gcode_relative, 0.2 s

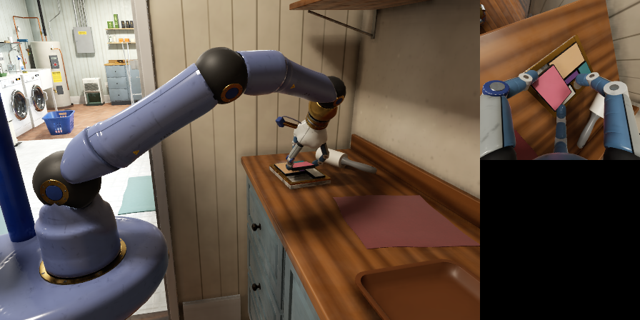R 664 106 79, 8 52 -85, 93 26 25, 70, tips 0 -47 147, 31 18 145, -38 25 147. Base. Camera 102 -636 409, 41 84 -34, 90 -44 -2

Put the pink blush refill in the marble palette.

G91 G1 X0.1 Y-0.5 Z-4.3 A0.0 B0.0 C0.0 S55.3
